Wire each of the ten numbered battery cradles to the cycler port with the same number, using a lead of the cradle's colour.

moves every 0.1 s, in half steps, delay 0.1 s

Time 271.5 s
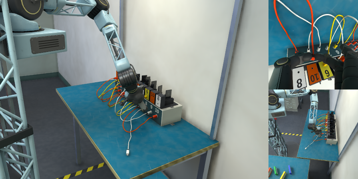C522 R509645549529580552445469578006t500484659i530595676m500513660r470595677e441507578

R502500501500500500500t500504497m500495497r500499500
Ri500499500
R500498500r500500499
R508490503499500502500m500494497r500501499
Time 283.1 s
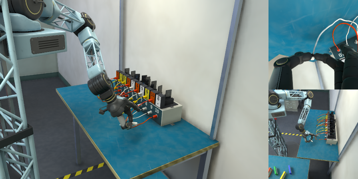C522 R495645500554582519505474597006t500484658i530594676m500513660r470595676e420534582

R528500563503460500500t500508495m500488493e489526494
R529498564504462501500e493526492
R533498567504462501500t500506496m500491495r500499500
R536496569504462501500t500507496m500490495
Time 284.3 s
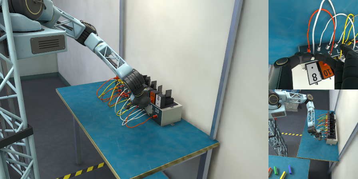C522 R516645536528581552445469578006t500484658i530594676m500513661r470594676e423544578

hold
R498500499
R500500500
R508492503
R518482509501498498500e504496501
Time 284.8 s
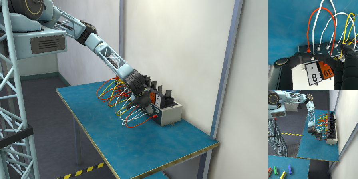C522 R516645537528580552445469578006t500483658i530594676m500513661r470594676e423544578

R528476513e506492502
R531476516500498500500e510490500
R531480518500498500500
R526490515
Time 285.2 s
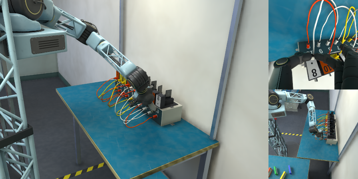C522 R522640539528580553444469577006t500483658i530594676m500513661r470594676e425542578

R520496510
R512498507
R508500506
R506500505
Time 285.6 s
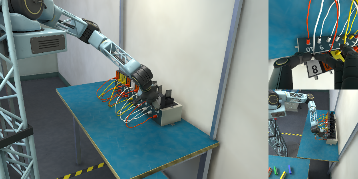C522 R525639541528580553444469577006t500483658i530594676m500513661r470594676e426541578

R505500504
Rt500505497i500501500m500493496r500501500
Rm500491495
Rt500506497m500490495
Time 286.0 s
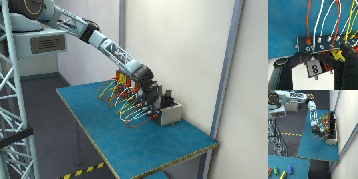C522 R526639542528580553444469577006t500484658i530595676m500513661r470595676e427541578

R502500501t500507497i500499500m500489494r500499500
Rt500509495i500500499m500486492r500500499
R505500506t500513492i500502499m500479486r500502499
R508500509500498500500t500515491i500502500m500476484r500502499
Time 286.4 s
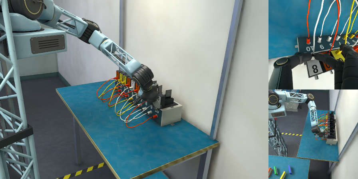C522 R526639542528580553444469577006t500484658i530595676m500513661r470595676e427541578

R512500514i500500501r500501500
R515502516500496500500i500498501r500498501
R518502519501496498500
R518502516501494498500
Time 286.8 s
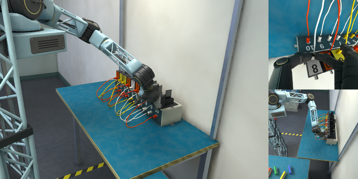C522 R528639543527580553442469576007t500484658i530595676m500514660r470596676e428541577

hold
hold
hold
R504500508t500509495m500485492e496508499
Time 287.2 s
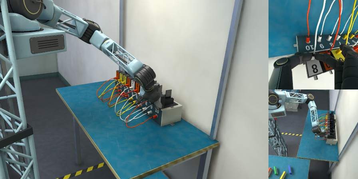C522 R528639543527580554441469575007t500484658i530595676m500514660r470595676e428541577

R496500502t500501500m500498500
R493502500t500499500m500501500
R491500498
R488492493t500499499m500502500
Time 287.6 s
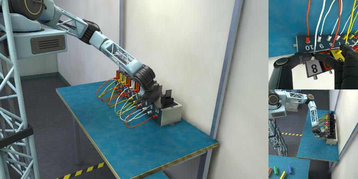C522 R527639543527580554441469575007t500483658i530595676m500513661r470595676e427542577

R484478485t500499499m500502500
R478462476497500500500t500497499m500503500
R473448470492502501500t500499500i500508496m500502500r500508496
R455442467483504502500t500496500i500519490m500504500r500517491e449476525
